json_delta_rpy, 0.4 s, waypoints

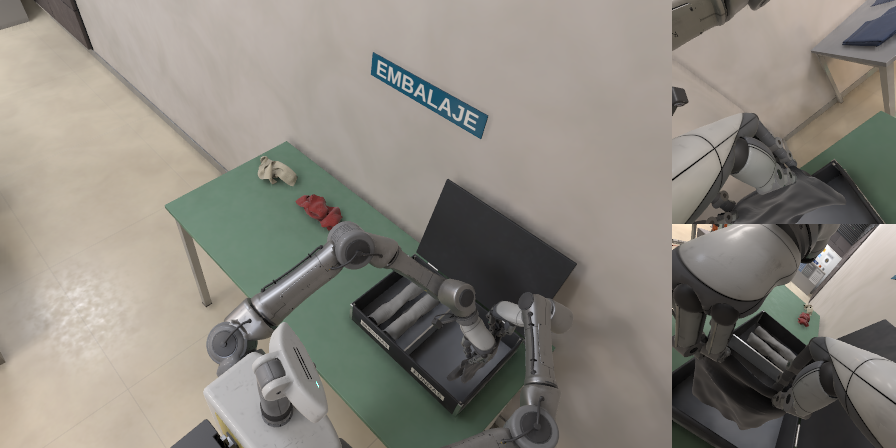R 755 -178 274, 4 0 -100, 0 100 0, 1, tips 17 41 135, 25 56 136, 7 60 135, -11 52 131. L 626 -178 275, 7 0 -100, 1 100 0, 0, tips 17 -39 135, 26 -55 136, 7 -56 136, -11 -51 132. Base. Camera -150 -366 1603, 47 47 -75, 72 -69 2

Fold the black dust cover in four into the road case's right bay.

{"right": {"position": {"x": 0.1, "y": -0.7, "z": -42.1}, "rotation": {"roll": 0.0, "pitch": -0.1, "yaw": 0.0}, "grip": 0.00, "thumb": {"thumb_x": 2.0, "thumb_y": 23.0, "thumb_z": -9.0}, "index": {"index_x": -2.5, "index_y": -12.3, "index_z": -5.1}, "middle": {"middle_x": -0.4, "middle_y": -6.8, "middle_z": -3.0}, "ring": {"ring_x": 0.0, "ring_y": -0.6, "ring_z": -0.3}}, "left": {"position": {"x": -0.9, "y": -0.3, "z": -41.4}, "thumb": {"thumb_x": 2.6, "thumb_y": -24.5, "thumb_z": -9.1}, "index": {"index_x": -4.5, "index_y": 13.8, "index_z": -5.2}, "middle": {"middle_x": -1.1, "middle_y": 8.3, "middle_z": -4.1}, "ring": {"ring_x": 0.0, "ring_y": -0.8, "ring_z": 0.0}}, "base": {"forward": 0.0, "left": 0.1, "turn_left": 0.0}}
